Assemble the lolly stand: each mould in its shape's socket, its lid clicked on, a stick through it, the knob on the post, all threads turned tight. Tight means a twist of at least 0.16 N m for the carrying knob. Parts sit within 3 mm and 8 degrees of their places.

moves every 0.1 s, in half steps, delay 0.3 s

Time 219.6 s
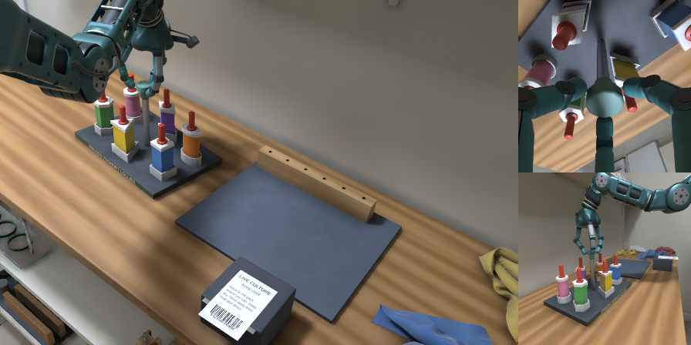C538 R450628497486599494460489409039t500472652i524514652m476514652e439584421

R500502496500580500500t500509497i489493495m511494495
R499502498500596500500t500513495i485491492m516491492
R499500498498600501500
R499500498498602501500m514492493
R499500498499602498500
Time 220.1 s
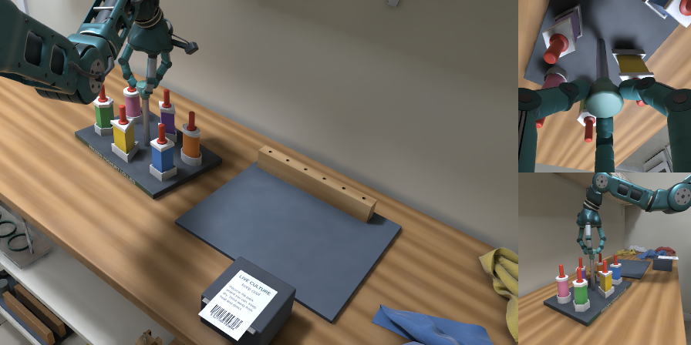C538 R450629496485599500429489431032t500475652i521512652m479512652e437585420

R497500499499600498500
R497500499500600500500
R497500499500600500500
R497500499498594501500
R499498498498560501500
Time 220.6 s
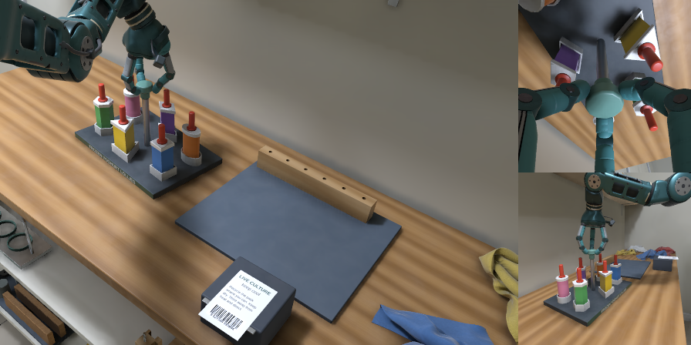C538 R450629496491599512402489515032t500475652i521512651m479512652e433579426

Rt500510496i489494495m511493494
Rt500507497i492495497m509494496
Rm509494496
Rt500506498i493496497m508495497
R500500500500496500500t500502499i497498499m503498499
